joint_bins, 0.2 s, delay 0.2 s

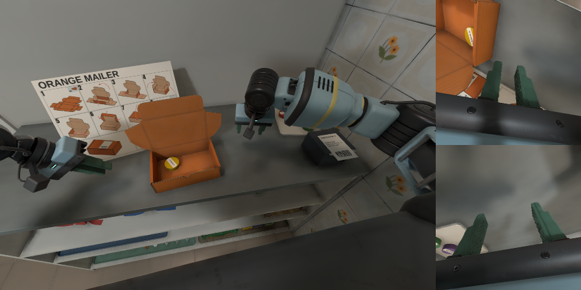R joints 99 40 -78 102 63 -92 77, 556 -214 106, 31 -10 -95, 30 95 0, 64. L joints 79 64 -58 111 -85 69 -133, 483 247 115, 17 -52 -84, -7 84 -53, 20. Torso joints 453. Base. Head -12 48. Camera 162 -16 507, 65 -14 -75, -21 -98 0

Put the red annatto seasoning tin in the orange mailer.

127 130 126 102 116 139 126 149 128 128 128 128 128 128 128 46 128 128 128 128 128 128
